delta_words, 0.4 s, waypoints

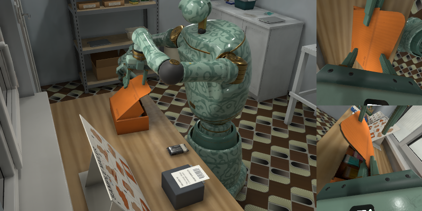R -161 681 1333, 9 26 -96, -60 -75 -26, 8. L -110 618 1263, -18 98 -5, 95 19 25, 65. Base. Camera 827, 0 51 86, 100 1 0

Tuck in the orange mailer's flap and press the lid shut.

R left 1 up 1 tipaway 0 close 7 L right 3 down 40 away 1 tipaway 0 open 1 B500500500
